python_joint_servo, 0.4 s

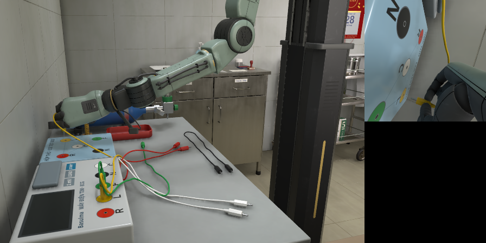R joints -19 6 65 -91 -28 26, 680 53 109, 60 -70 -39, 77 64 5, 0, tips 23 48 128, 24 73 130, 8 54 76, -14 52 67. Torso joints 841. Base. Camera 470 1000 385, -15 -95 -29, -99 15 0
arm.servo_j([-0.331, 0.111, 1.129, -1.585, -0.490, 0.459])
arm.gripper.move(0.000)
arm.move_thumb(0.023, 0.048, 0.128)
arm.move_index(0.024, 0.073, 0.130)
arm.move_middle(0.008, 0.054, 0.076)
arm.move_ring(-0.014, 0.052, 0.067)
torso.move(0.841)
base.move(0.000, 0.000, 0.000)

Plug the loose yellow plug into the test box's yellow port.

arm.servo_j([-0.326, 0.115, 1.123, -1.575, -0.480, 0.456])
arm.move_thumb(0.024, 0.056, 0.124)
arm.move_index(0.026, 0.065, 0.127)
arm.move_middle(0.008, 0.055, 0.075)
